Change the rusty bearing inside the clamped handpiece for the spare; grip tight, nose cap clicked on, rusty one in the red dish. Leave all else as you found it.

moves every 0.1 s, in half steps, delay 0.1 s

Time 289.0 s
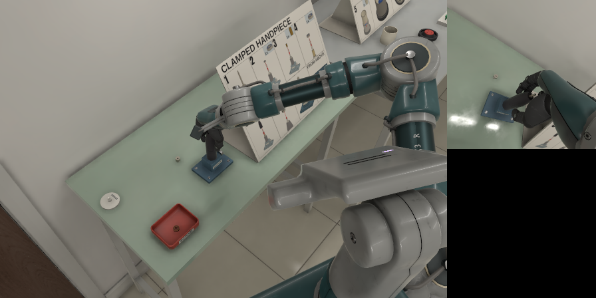C551 R487688411500600501437500577032t515524624i524570625m506571626r490541566l478540558e580614385

R498500501498422501500
R499500503499424503500
R498498501499424503500l500499501e520580516
R498500501498420501500e510612519
R500500500500416500500e486616519
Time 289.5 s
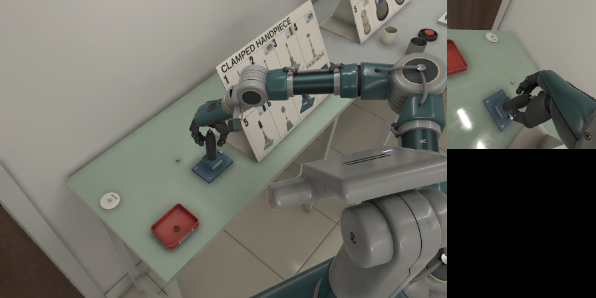C551 R486688412500600500402500520032t515524624i524570625m506571626r490541566l479539559e588625387

R500500500500408500500e461606516
R497500499500396500500
R497500499498400501500
R497500497501436502500
R498498496500474500500
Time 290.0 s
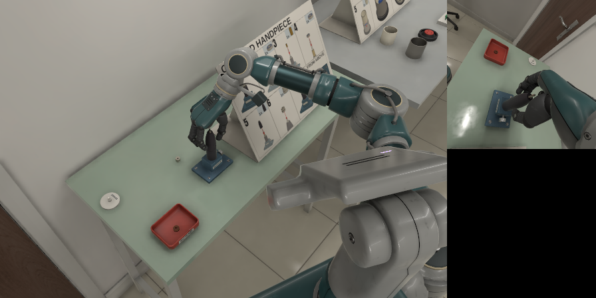C551 R486688412500600499417499444032t515524624i524570625m506571626r490541566l479539560e577646390

hold
R500498496
hold
Ri500499500m500498500
Rt500504501i500495500m500494500
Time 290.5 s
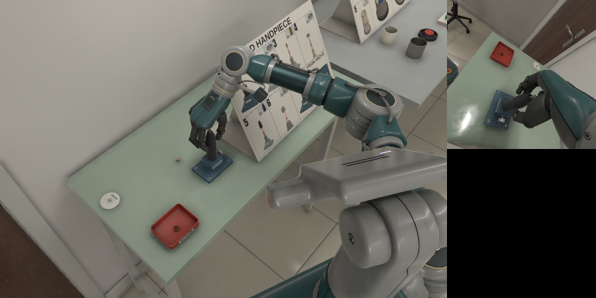C551 R486688412500600499420500440032t515524624i524570625m506571626r490541566l479539560e574647391

hold
Rt500504500i500495500m500494500
Rt500506500i500494500m500499500
Ri499497500m500500499
Rt501508498i499497499m500495498l500500499
